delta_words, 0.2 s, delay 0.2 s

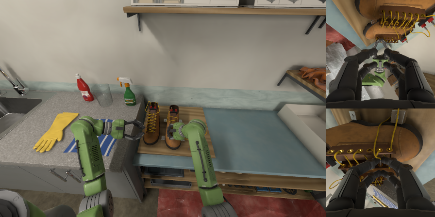R 54 607 462, -34 77 54, -3 57 -82, 0, tips 18 -8 147, 18 8 147, -18 6 146, -18 -5 146. L -114 519 405, 84 45 29, 2 -56 83, 14, tips 18 15 147, 18 -15 147, -18 -15 146, -18 15 147. Base. Camera 728, 0 67 74, 100 -1 0

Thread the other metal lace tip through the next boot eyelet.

R left 10 down 4 away 2 ccw 1 tipright 1 close 1t500510495i500484492m500486493r500514493 L right 0 close 1t500500499i500500500m500501500r500500500 B500500500
